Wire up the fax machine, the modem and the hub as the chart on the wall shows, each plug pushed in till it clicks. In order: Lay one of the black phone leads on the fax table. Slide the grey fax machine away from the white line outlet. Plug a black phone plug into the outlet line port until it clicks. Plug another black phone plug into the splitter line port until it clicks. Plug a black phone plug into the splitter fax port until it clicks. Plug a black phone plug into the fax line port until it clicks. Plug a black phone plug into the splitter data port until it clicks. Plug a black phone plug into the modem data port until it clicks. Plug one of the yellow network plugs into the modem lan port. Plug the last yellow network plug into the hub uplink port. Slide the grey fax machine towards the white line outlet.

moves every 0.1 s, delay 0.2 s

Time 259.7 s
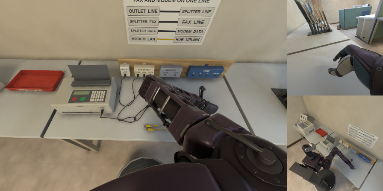C555 R601646339544570556579500438015t513520604i513558605m505537563r491534555l482533550e508578317 E481555

B503571537
B503570536
B503567535
B503563533
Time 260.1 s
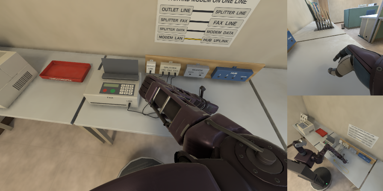C555 R601646339545570556579500438015t513520604i513558605m505537563r491534555l482533550e509578317 E481555

B503557529
B503549525
B502540521
B502529515
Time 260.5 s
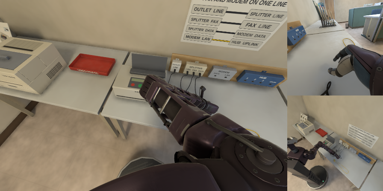C555 R602646339545570556579499438015t513520604i513558605m505537563r491534555l482533550e510578317 E481555

B501518509
hold
hold
hold
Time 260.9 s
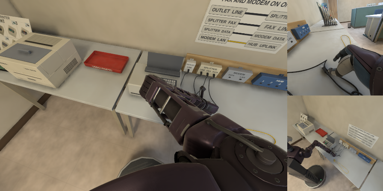C555 R602645339545570556579499438015t513520604i513558605m505537563r491534555l482533550e511578317 E481555

hold
hold
R497499499
R495502500
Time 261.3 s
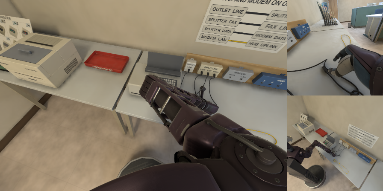C555 R601646339544570556579500438015t513520604i513558605m505537563r491534555l482533550e509578317 E481555

R491506501500499500500
R485511503500497500500
R480514505
R481515504500497500500
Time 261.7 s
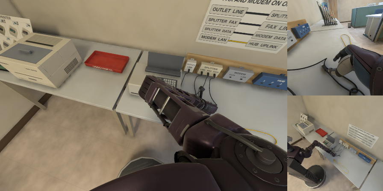C555 R600646339545570556579500438015t513520604i513558605m505537563r491534555l482533550e508579316 E481555

R485514503
R491512501
R494509501501499500500
R497506500
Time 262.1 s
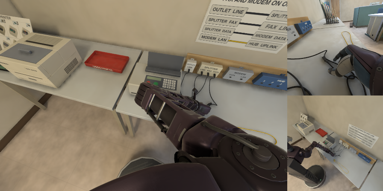C555 R594652341542570558581500441015t513520604i513558605m505537563r491534555l482533550e505583312 E481555

R498504500
hold
R500501499
hold
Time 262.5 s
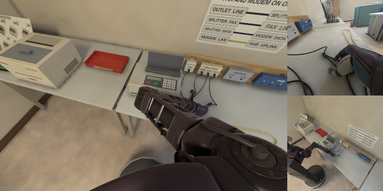C555 R592655342542570559581500442015t513520604i513558605m505537563r491534555l482533550e504586310 E481555

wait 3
R499500499
R499501499
R499502499
hold
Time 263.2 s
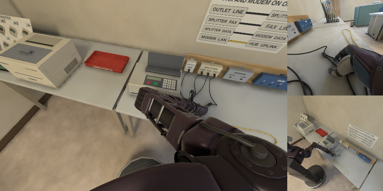C555 R592656342542570558581500442015t513520604i513558605m505537563r491534555l482533550e505586310 E481555

R500501500
R500501500
R500502499
R499502499
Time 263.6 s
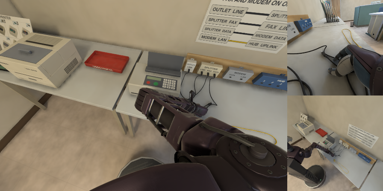C555 R592656342542570558581500442015t513520604i513558605m505537563r491534555l482533550e505587310 E481555

R499499499l501500501
hold
hold
hold
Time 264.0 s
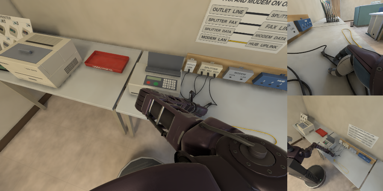C555 R592657342542570558581500442015t513520604i513558605m505537563r491534555l482533550e505587309 E481555

hold
Rl500499500
R500500500
R503499501
R507499502500501500500
R512499503500502500500
R515499505500503500500l500501500
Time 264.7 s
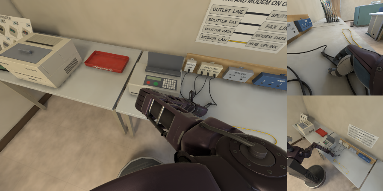C555 R592657342542570558581500442015t513520604i513558605m505537563r491534555l482532550e505587310 E481555

R518499506500503500500e520497511
R518499506500504500500e521496511
R518499505500503500500e521497510
R518499505500503500500e520498508
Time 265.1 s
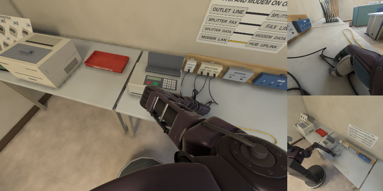C555 R597657343543570557580500440015t513520604i513558605m505537563r491534555l482533550e511587313 E481555

R516499504500503500500e518499507
R513499504e516499506
R509499503500502500500
R507499502
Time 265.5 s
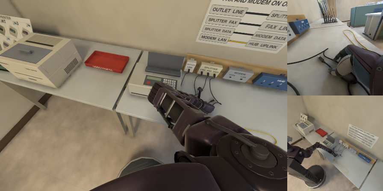C555 R605657346546570555577500436014t513520604i513558605m505537563r491534555l482533550e518586316 E481555

R505499501
hold
hold
R500499499
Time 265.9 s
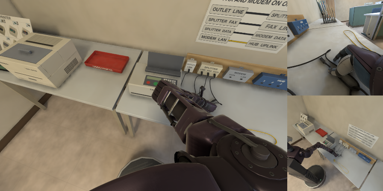C555 R608656347547570554576500434015t513520604i513558605m505537563r491534555l482533550e521585317 E481555

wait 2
R500496500500501500500
R500491500
R502486503501504500500
R505484505501506499500
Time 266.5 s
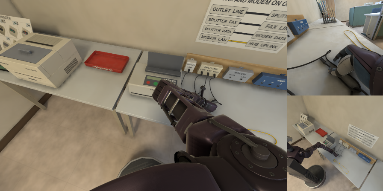C555 R608656347547570554575500434015t513520604i513558605m505537563r491534555l482533550e522585317 E481555

R509487510501510499500
R511493513500512500500
R511501514500513500500
R510507513500512500500
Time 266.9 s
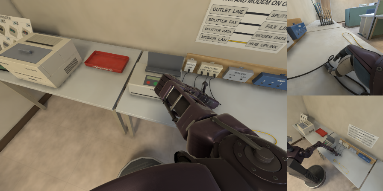C555 R610651349551569551571500429015t513520604i513558605m505537563r491534555l482533550e524581320 E481555

R507511509500509500500
R505511505
R502509501501502500500
R501507500501501500500
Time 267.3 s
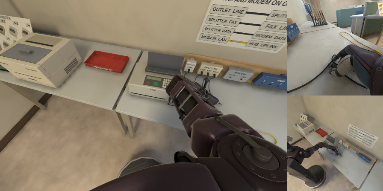C555 R615654354559569541558500418015t513520604i513558605m505537563r491534555l482533550e535582320 E481555

R499505500
R500503500
R500501499
R500500499500500500500
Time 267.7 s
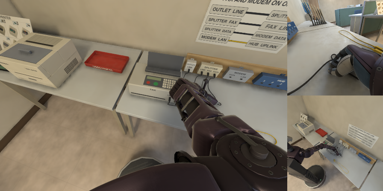C555 R615656354559569541557500418015t513520604i513558605m505537563r491534555l482533550e539585319 E481555

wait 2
R498501499500501500500
R497501499500502500500
R496501498500503500500l500499500
R496501498500503501500
